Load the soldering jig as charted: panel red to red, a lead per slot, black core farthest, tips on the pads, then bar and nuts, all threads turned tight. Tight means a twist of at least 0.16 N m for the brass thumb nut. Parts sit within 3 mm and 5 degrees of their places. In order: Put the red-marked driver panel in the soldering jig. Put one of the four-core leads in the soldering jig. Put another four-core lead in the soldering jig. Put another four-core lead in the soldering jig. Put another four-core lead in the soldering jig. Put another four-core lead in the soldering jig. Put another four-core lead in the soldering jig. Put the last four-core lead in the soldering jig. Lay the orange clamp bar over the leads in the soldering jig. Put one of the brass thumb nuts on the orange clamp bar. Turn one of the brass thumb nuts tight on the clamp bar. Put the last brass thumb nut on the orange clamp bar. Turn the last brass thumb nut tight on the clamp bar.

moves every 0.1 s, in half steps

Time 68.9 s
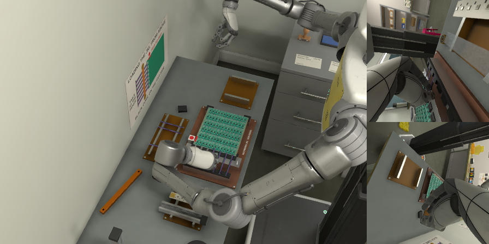C550 R541816620437576482555528421013t516536635i525565635m507565635r489544571e638784622 L531856494528574561407506535000t517459634i517439635m507453576r489456568e541796409

L502504498504500499500
L500510500506500499500
L502512500
L502508500
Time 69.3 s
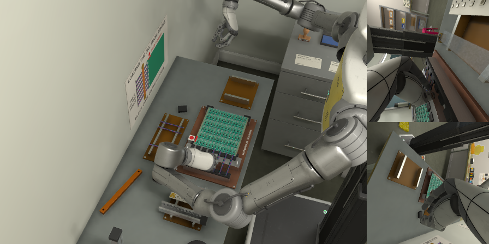C550 R541816620437576482555528421013t516536635i525565635m507565635r489544571e638784622 L531857494528573563407506535000t517459634i517439635m507453576r489456568e542797410

L502506498
L501504496
L501502496
hold
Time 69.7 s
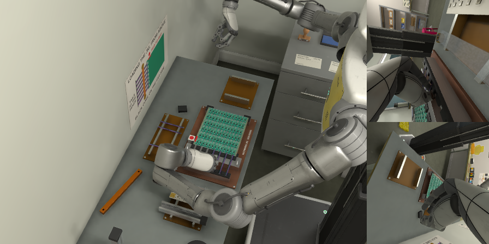C550 R541816620437576482555528421013t516536635i525565635m507565635r489544571e638784622 L531859494528573563407506535000t517459634i517439635m507453576r489456568e542797410

hold
Lt500498500i500501500
L500498500t500499500
Lt500501500i500499500
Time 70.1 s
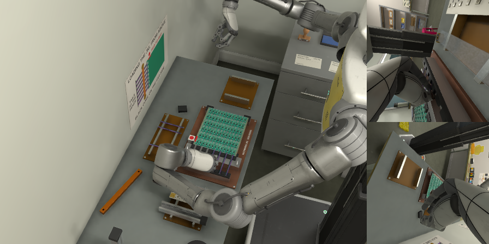C550 R541816620437576482555528421013t516536635i525565635m507565635r489544571e638784622 L531859494528573563407506535000t517459634i517439636m507453576r489456568e542797410

hold
Lt500502500
Li500499500
Lt500502500
